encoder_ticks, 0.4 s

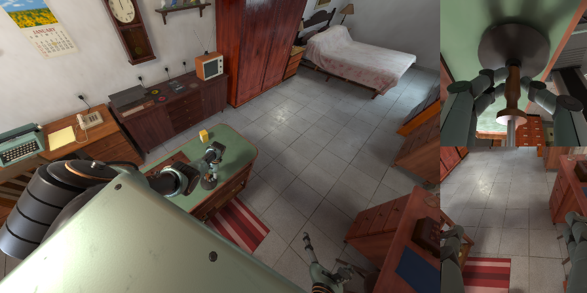R joints -52 0 126 -39 -18 135, 330 -298 244, 85 -18 -50, -23 -97 -3, 126, tips 0 -75 146, 12 74 147, -12 74 147. L joints 29 5 36 -2 -86 72, 436 295 60, -37 10 -93, -26 -97 0, 13, tips 0 16 146, 12 -14 147, -12 -14 147. Torso joints 830. Base. Head 30 52. Camera 118 13 907, 53 32 -78, 50 -87 -1
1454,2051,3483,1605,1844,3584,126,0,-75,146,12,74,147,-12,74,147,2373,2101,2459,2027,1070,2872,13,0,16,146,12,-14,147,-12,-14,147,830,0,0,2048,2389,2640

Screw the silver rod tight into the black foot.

1453,2052,3483,1603,1844,3586,126,0,-75,146,12,74,147,-12,74,147,2293,2062,2591,1904,1071,2615,0,0,7,142,12,-7,144,-12,-7,144,830,0,0,2048,2388,2640
